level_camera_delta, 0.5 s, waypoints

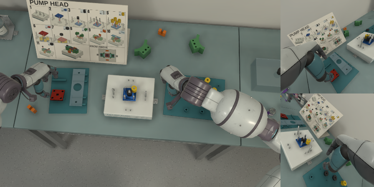R 125 1285 460, -2 100 1, -44 -1 90, 18, tips 21 32 153, 23 86 155, 9 54 93. L -354 1277 464, 20 98 -6, -32 0 -95, 43, tips 21 -15 153, 21 -101 154, 8 -55 93. Base. Camera 1437, 1 95 32, 100 -1 0

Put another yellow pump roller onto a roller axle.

R681554485499535499499t500500500i500500500m500500500 L500500500500500500501t500500500i500500500m500500500 B500500500
